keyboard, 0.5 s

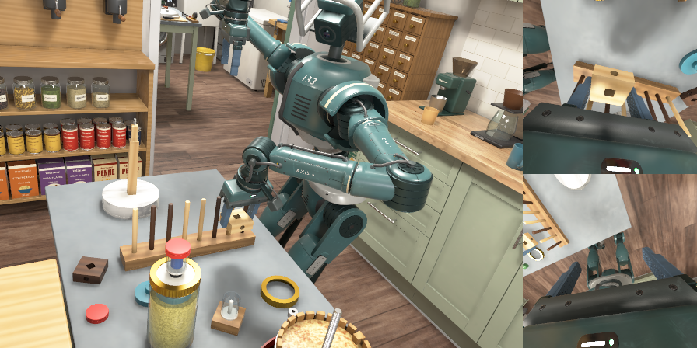R -46 307 1247, 0 100 0, -29 0 96, 110. L 33 580 863, -12 97 21, -85 1 -52, 59. Base. Camera 1518, 7 46 89, 99 -16 0

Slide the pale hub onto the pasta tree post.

L> a92 r69 w14 e2 x10
